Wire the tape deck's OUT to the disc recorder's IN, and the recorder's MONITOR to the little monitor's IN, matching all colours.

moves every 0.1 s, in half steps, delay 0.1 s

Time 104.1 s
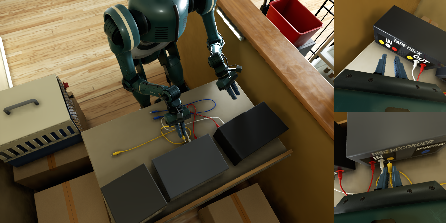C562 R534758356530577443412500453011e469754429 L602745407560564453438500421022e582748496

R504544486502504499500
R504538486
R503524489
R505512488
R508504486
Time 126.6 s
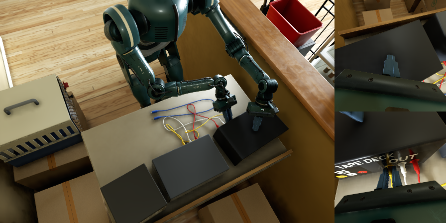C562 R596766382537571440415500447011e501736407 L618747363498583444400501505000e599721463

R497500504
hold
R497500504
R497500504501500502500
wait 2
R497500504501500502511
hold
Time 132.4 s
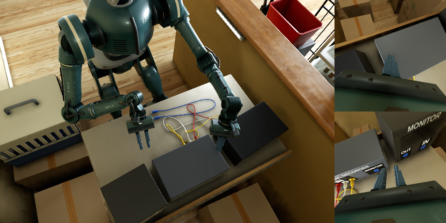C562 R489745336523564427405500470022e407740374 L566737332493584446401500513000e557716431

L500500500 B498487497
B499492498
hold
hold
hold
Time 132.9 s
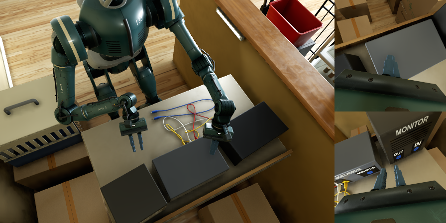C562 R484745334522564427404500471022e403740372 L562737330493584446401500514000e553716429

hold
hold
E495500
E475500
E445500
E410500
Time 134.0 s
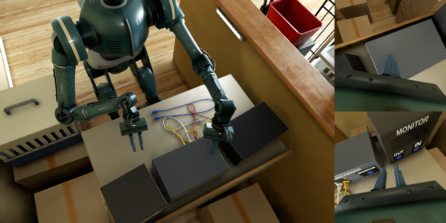C562 R484745334522564427404500471022e403740372 L562737330493584446401500514000e553716429

E442500
hold
hold
hold
hold
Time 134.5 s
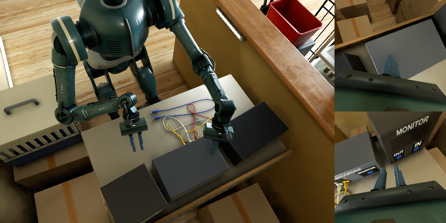C562 R484745334522564427404500471022e403740372 L562737330493584446401500514000e553716429

hold
hold
R488494494504496502500 L488502512500506500526
R473486483508488504500 L471502529498514502500
R451474468512478504500 L448506550498526502500
R433468458516470505500 L432508568498536504500
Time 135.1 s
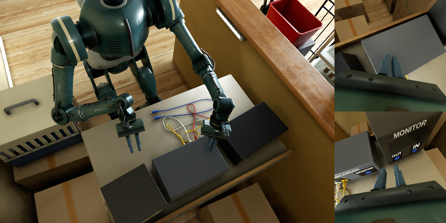C562 R479743331527568432407500463022e396737370 L556737335487583446403500523018e554720434

R422464451514464504500 L419512579496542504500
R416466449508460502500 L413516587496544504500
R416472451502460500500 L413526587496546504500
R421476455498462498500 L415532585496544504500
R439482464496470496500 L417542585496544506500
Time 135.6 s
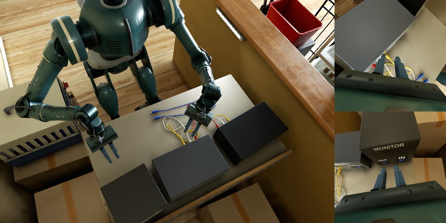C562 R458735318546572449425500434022e365717369 L535743357465581453419499559026e555732451

R461488477496480498500 L419544581498544506500
R480496489 L419548581498544504500
R494500496 L419548583496542504500
L423546582496540504500
R500500500500500500500 L432542574496536504500
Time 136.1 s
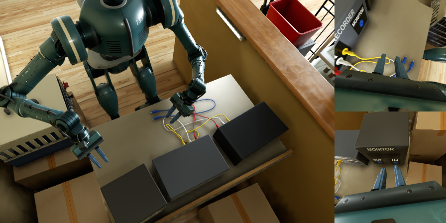C562 R452733315551571452432500427022e357710372 L514755379447578467447500585026e552740466

L446532556498528504500
L465520537500518502500
L483510517
L496504506500504500500e492506504
Le494504500
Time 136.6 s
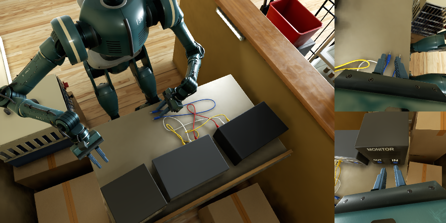C562 R452733315551571452432500427022e357710372 L505760388441577474460500592026e551742472

hold
hold
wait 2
L496516498500502500500
L490530496500504500500
L486544496500506500500
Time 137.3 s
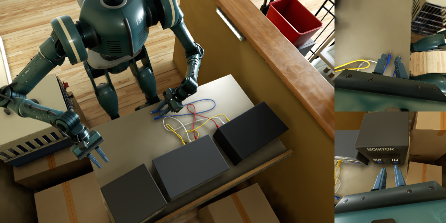C562 R452733315551571452432500427022e357710372 L505762387441577475461500592026e549743471

L488550498500508500500
L492544498
L496534498
L500522498
L500512500500500500500
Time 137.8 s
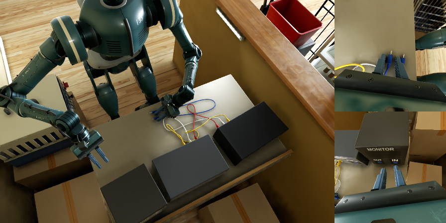C562 R452733315551571452432500427022e357710372 L503773386440577477465500594026e547744472

hold
hold
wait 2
L500502500502500500474
hold
hold
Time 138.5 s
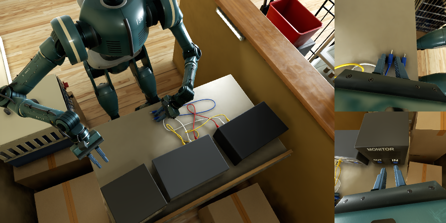C562 R452733315551571452432500427022e357710372 L503773386440576477465500594019e547744472

hold
hold
L500502502500500500500
L500500502
L502494496504494500500
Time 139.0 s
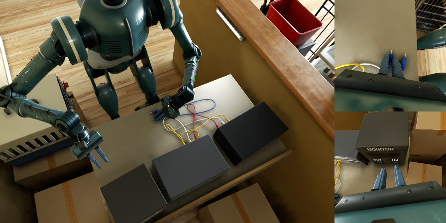C562 R452733315551571452432500427022e357710372 L503773386440576477465500594011e547744472

L507484484510486500500
L511470470516474503500
L515462462522464501500
L513458460524458499500
L513458458522454499500
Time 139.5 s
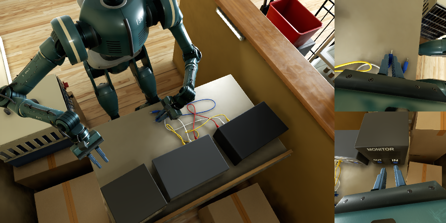C562 R452733315551571452432500427022e357710372 L505767380444579475446488583011e547743464

L511462456520454497500
L509466456520452493500
L508470454516450491500
L507474456512450490500
L507480456510450488500
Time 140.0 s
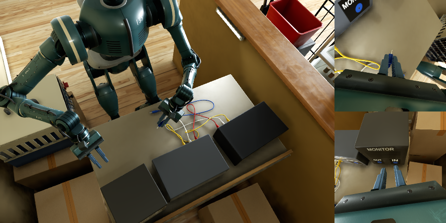C562 R452733315551571452432500427022e357710372 L508757368461586468415480549011e543741452

L507484456506450486500e469496455
L505488456503450484500
L505490456499450484500
L507494458493450484500
L507498460489450484500
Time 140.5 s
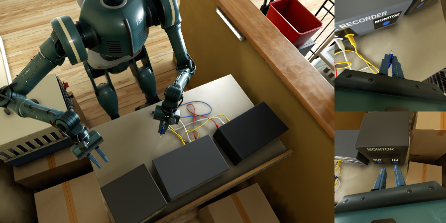C562 R452733315551571452432500427022e357710372 L510754357489591459401491505011e535740441

L509502460484452485500
L511504460480454485500
L511506464478458487500
L511506466476462489500
L509506474480470491500
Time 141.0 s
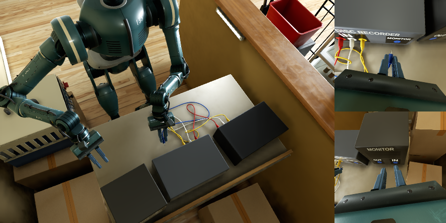C562 R452733315551571452432500427022e357710372 L513754347520582447407500464011e527741438

L507504484486482494500
L504502494492492496500
hold
hold
L500500500
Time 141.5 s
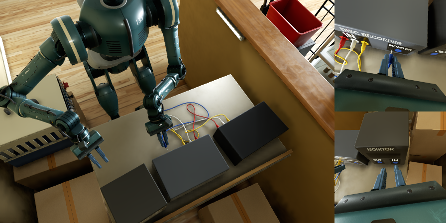C562 R452733315551571452432500427022e357710372 L514755344530576443411500454011e526742439

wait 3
L492508494
L484516485502500502500
L477526479
L477532475
L485534479
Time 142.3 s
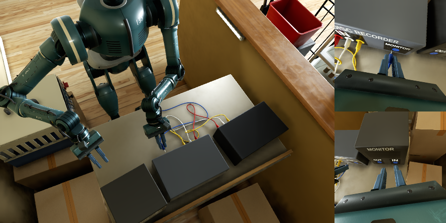C562 R452733315551571452432500427022e357710372 L510759341529577444411500454011e522741436

L495532484
L500524488
L502516490
L506506490
L506502488
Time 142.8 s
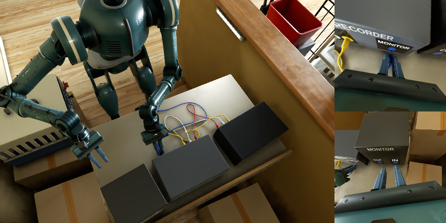C562 R452733315551571452432500427022e357710372 L509766337529577444411500454011e521741435

L506498488
L506500490
hold
hold
hold
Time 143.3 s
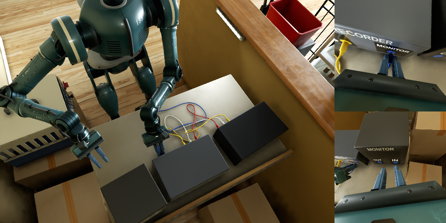C562 R452733315551571452432500427022e357710372 L510766335529577444411500454011e521740434

L504500494
L504500490
L506500488498498498500
L508500486496500498500
L509500484
L508498486
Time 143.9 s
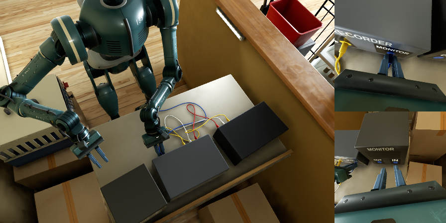C562 R452733315551571452432500427022e357710372 L511766334530577443411500454011e521740433

hold
hold
R518494497500496498478 L504500492
R536486495500494498500 L502500496498498500500
R562478490502488498500
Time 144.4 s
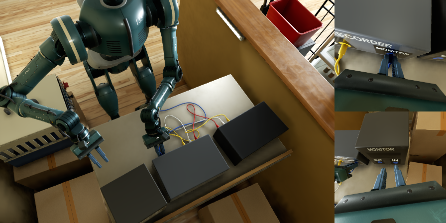C562 R455732315553570453433500426022e360712370 L511766333530577444411500454011e520739433

R586470489502484498500
R602466487502480498500
R611468486502478500500
R613474486504478502500
R613482486504480502500
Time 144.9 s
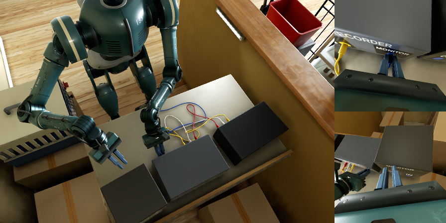C562 R479724311560571463446502416003e387718356 L511766333530577444412500453011e520739433

R613494484504482504500
R613506482504482506500
R609520482504484508500
R605532481504486510500
R599544479504488512500
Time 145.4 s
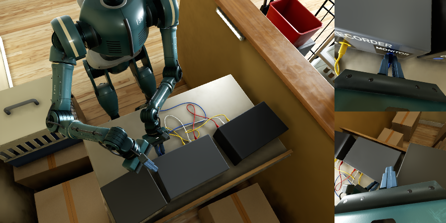C562 R508725307561576476460503408000e417714350 L511766333530577444412500453011e520739433

R595554477502488512500
R587562479502492512500
R579560481502494512500
R560548486500496508500
R538536489498500504500
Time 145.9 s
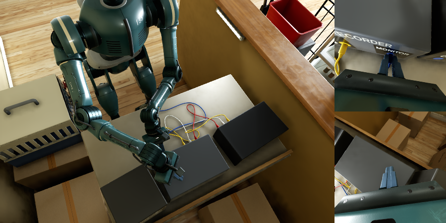C562 R532739302553583484469501405000e443705353 L511766333530577444412500453011e520739433

R516532493
R504530496500500502500
R498532498
R498532500
R498528502
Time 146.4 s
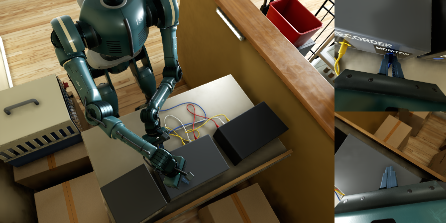C562 R535746301552584483469500405000e447705355 L511766333530577444412500453011e520739433

R498520502
hold
R498520502
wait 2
L504500494
L506498490498500500500
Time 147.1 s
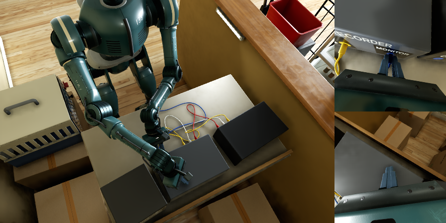C562 R535747301553583482469499405000e446706355 L511766333530577444412500453011e520739433

L508498486496500498500
L511498482
hold
L511498484
L506500492498500500500
L502500500
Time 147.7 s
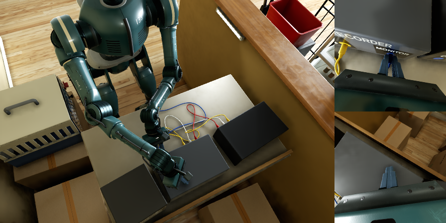C562 R535747301553583482469499405000e446706356 L511766333530577444412500453011e520739433

L500500502500500500500e506498502
hold
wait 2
L502500498
L504500494498500500500
L506498490
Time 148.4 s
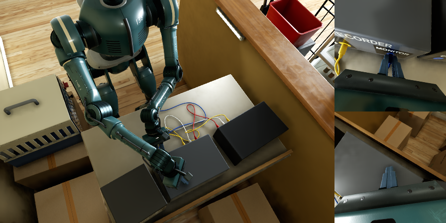C562 R535747301553583482469499405000e446706356 L511766333529577444411500454011e521739433

L508498486496500498500
L511498482
L513498480494498498500
hold
L511498482
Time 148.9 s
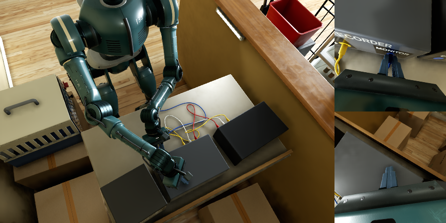C562 R535747301553583482469499405000e446706356 L511766333530577444412500453011e521739432

L506498494498500500500
L502500502500500500500
L500500504500500500500
hold
hold
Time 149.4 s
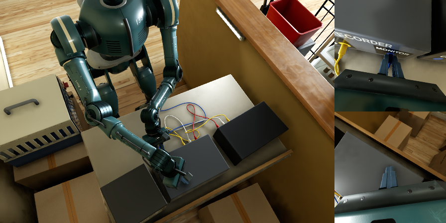C562 R535747301553583483469500405000e446706355 L511766333529577443411500454011e521739433

L502500500
L504498496
L506498492498500498500
L508498486496500498500
L511498482494500498500
L513496480
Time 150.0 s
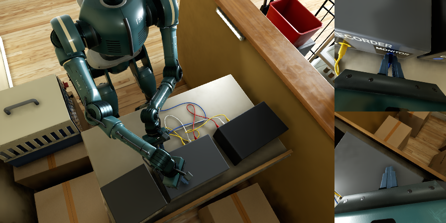C562 R535747301553583482469499405000e446706356 L511766333529577444411500453011e521739433

hold
hold
L508498494496500498500
L504500502500500500500
L502500504
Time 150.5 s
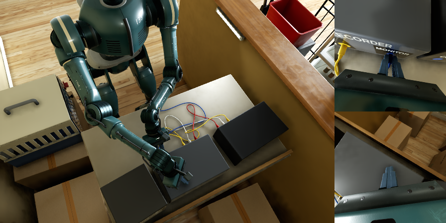C562 R535747301553583483469500405000e446706355 L511766333529577444411499454011e521739433

R498520500 L502500504
hold
hold
L502500504502498500511
hold
hold
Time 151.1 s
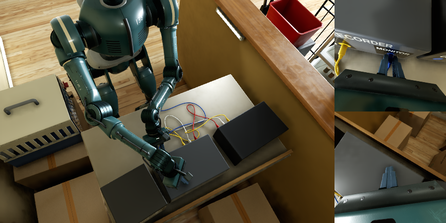C562 R535747301553583483469500405000e447706356 L511765333529578444411499454022e521739433

hold
R500516500 L500496502
R500508500 L498486506
R500496500 L496470508
R500480500 L494450508
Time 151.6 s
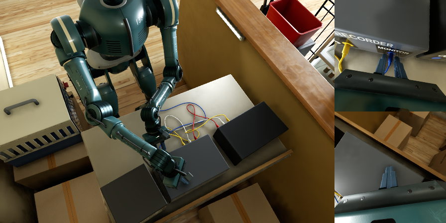C562 R535747301552584483469500405000e447705355 L511762335529578444412500453022e521739433

R500464500 L494440508
R500458498 L498446506
R500466498 L500466500
R502474500 L500484498
R500484500 Le506498498
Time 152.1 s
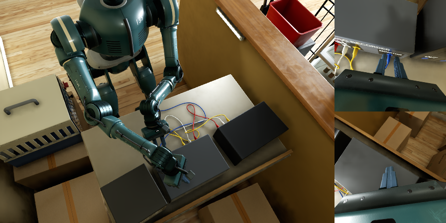C562 R536739301552584483469500405000e447702354 L510751335529578444411499453022e521737430

hold
hold
hold
R488492494500500494500
R472484489502498488500
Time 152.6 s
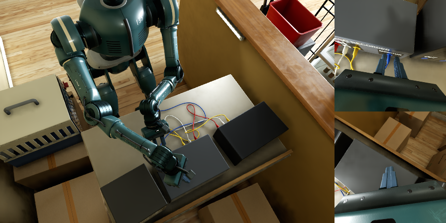C562 R535737301553583483469501405000e445702353 L510751336529578444411499453022e522737430

R448474486505498480500
R430466488505500470500
R414458495501506464500e374560490
R410456505497514462500
R405456517491522466500
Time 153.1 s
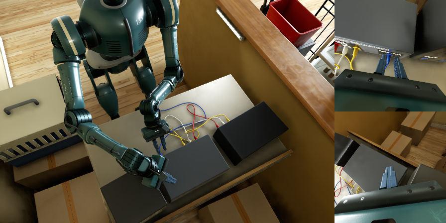C562 R516728299572566481467510406000e419715351 L510751335529578444411499453022e522737430

R405462523489526474500
R401466525485530481500
R399472525482534485500
R403476527480536489500
R413476527480534491500
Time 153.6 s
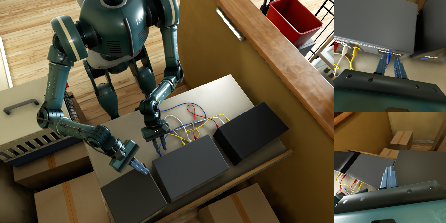C562 R490719306573549452443505418000e389725361 L510751335529578444411499453022e522737430

R433480522484528493500
R455488515490520496500
R478494505494512498500
hold
hold
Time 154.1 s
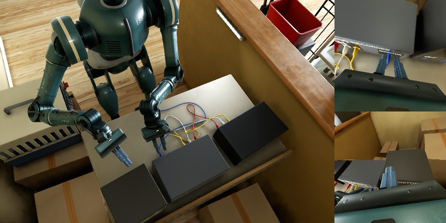C562 R479716309566541437431500427000e381728367 L510751335529578444411500453022e522737430

R500502500
hold
B500500497
B499500487
B499500472
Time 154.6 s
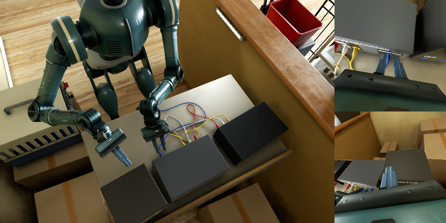C562 R477716309565542437430500428000e380728368 L508751335528578444411499455022e521737429

B498499456
B498498444
B497498435
B496498428
B496499425
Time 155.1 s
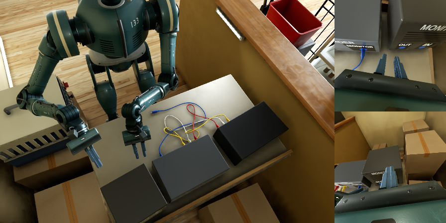C562 R444716308551542425417500444000e361728386 L480751327516578439403500474022e512737416

B497499427
R502500500 B497499431
B497498438
B497498447
B498499460
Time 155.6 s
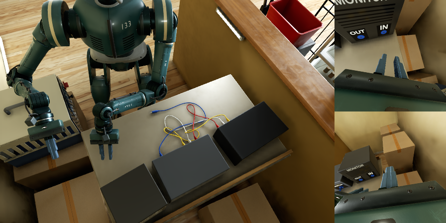C562 R407716316531542415406500466000e345728411 L446751325501578437400500498022e499737404

B499500474
B500500489
hold
hold
hold
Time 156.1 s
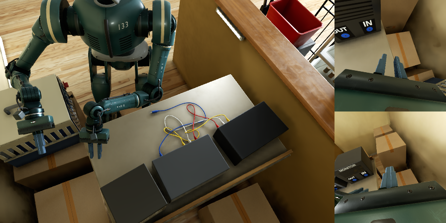C562 R400716318527542413405500470000e342728416 L439751326498578437400500503022e496737402

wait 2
E508500
E530500
E562500
E596500
E621500
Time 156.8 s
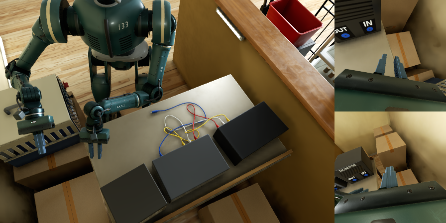C562 R400716318527542413405500470000e342728416 L439751326498578437400500503022e496737402

E634500
E630500
E612500
E581500
hold
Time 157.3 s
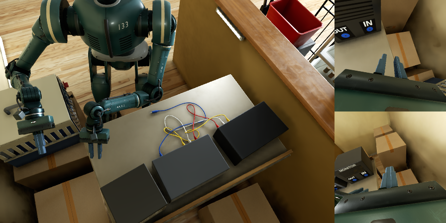C562 R400716318527542413405500470000e342728416 L439751326498578437400500503022e496737402

hold
hold
hold
hold
hold
hold
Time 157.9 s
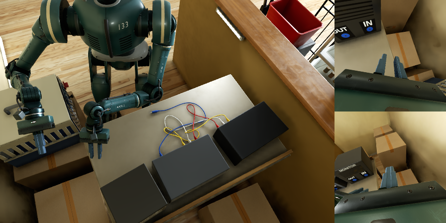C562 R400716318527542413405500470000e342728416 L439751326498578437400500503022e496737402

L511498509502506501504
L525498522505514502500
L545498540512524503500
L559498558515534505500
L570498569516540507500
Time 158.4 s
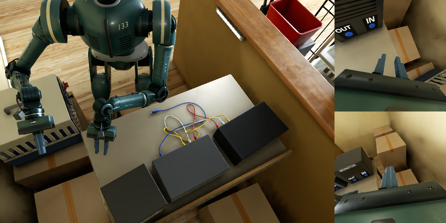C562 R400716318527542413405500470000e342728416 L448750334486582444402496519026e507741406

L576498574516542507500
L577500577512544508500
L574502578509544509500
L572504577507542510500
L574506578502542510500
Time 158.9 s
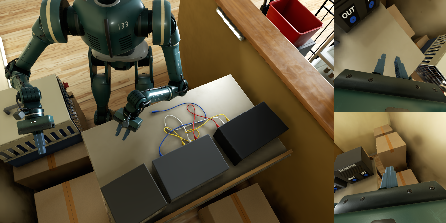C562 R400716318527542413405500470000e342728416 L467750354462584462417486554026e533744420

L573510580498542508500
L572512579495540506500
L571516581492540507500
L570518583490540507500
L568520582487538505500
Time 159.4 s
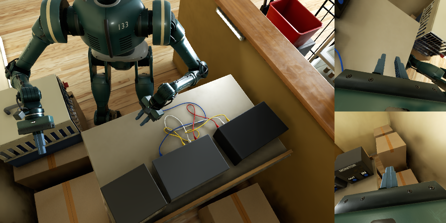C562 R400716318527542413405500470000e342728416 L486754375445579475443486581026e558736445

L566522583484536501500e566430610
L560522580483534499500e552428603
L554522575486532498500e536430589
L542520557488526497500
L528514539492518498500
